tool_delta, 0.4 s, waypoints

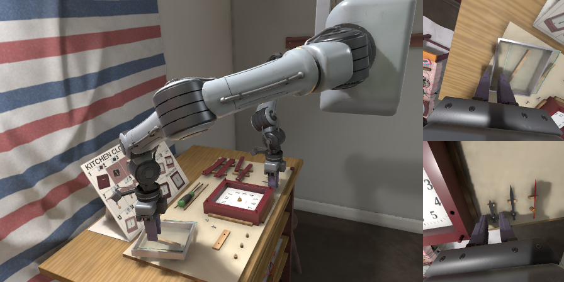R 208 659 1114, 0 100 0, 44 0 90, 26. L -201 581 755, 0 100 0, 17 1 99, 20. Base. Camera 697, -2 37 93, 100 6 0

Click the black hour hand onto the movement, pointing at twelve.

R500501500500500500474 L500500500
